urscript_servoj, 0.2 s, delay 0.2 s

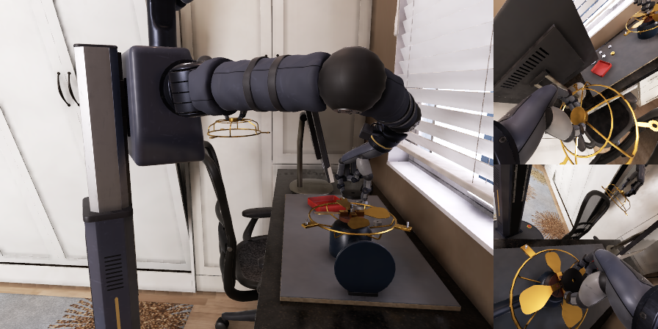R joints 99 69 -110 101 128 -67 -83, 468 -288 183, 0 0 -100, -21 98 0, 30, tips 15 16 125, 15 77 125, 6 44 72, -10 40 64, -21 39 58. L joints 90 99 -71 135 97 -66 9, 404 321 326, 0 0 -100, -87 49 1, 33, tips 15 -24 124, 23 -71 126, 7 -72 125, -10 -43 56, -22 -42 51. Torso joints 711. Base. Camera -117 -932 454, 41 89 -23, 91 -42 -2
servoj([1.7198, 1.2003, -1.9278, 1.7561, 2.2343, -1.1742, -1.4564]) # right
rq_move(176) # right
set_thumb([0.015, 0.016, 0.125]) # right
set_index([0.015, 0.077, 0.125]) # right
set_middle([0.006, 0.044, 0.072]) # right
set_ring([-0.010, 0.040, 0.064]) # right
set_little([-0.021, 0.039, 0.058]) # right
servoj([1.5668, 1.7206, -1.2352, 2.3508, 1.7008, -1.1497, 0.1495]) # left
rq_move(167) # left
set_thumb([0.015, -0.024, 0.124]) # left
set_index([0.023, -0.071, 0.126]) # left
set_middle([0.007, -0.072, 0.125]) # left
set_ring([-0.010, -0.043, 0.056]) # left
set_little([-0.022, -0.042, 0.051]) # left
set_torso([0.711])
set_base([0.000, 0.000, 0.0000])

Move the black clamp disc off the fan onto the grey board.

servoj([1.7248, 1.0750, -1.9036, 1.6492, 2.2502, -1.0864, -1.2852]) # right
rq_move(218) # right
set_thumb([0.015, 0.021, 0.124]) # right
set_index([0.015, 0.072, 0.125]) # right
set_middle([0.006, 0.044, 0.067]) # right
set_ring([-0.010, 0.041, 0.060]) # right
set_little([-0.021, 0.040, 0.055]) # right
servoj([1.5663, 1.7196, -1.2353, 2.3504, 1.7000, -1.1496, 0.1502]) # left
rq_move(207) # left
set_thumb([0.017, -0.042, 0.120]) # left
set_index([0.024, -0.062, 0.124]) # left
set_middle([0.005, -0.062, 0.122]) # left
set_little([-0.021, -0.042, 0.051]) # left
set_base([0.000, 0.000, -0.0003])
